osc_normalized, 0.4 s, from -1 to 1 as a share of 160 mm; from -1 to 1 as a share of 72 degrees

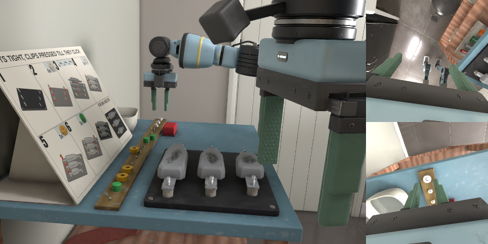R 537 -667 57, 0 0 -100, -97 24 0, 31. L 492 207 182, 0 0 -100, 0 -100 0, 110. Base. Camera 640 464 303, -16 -95 -25, -99 15 3

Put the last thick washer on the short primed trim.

[-0.004, -0.005, -0.193, 0.000, 0.000, 0.000, 0.44, 0.000, 0.000, 0.000, 0.000, 0.000, 0.000, -1.00, 0.000, 0.000, 0.000]
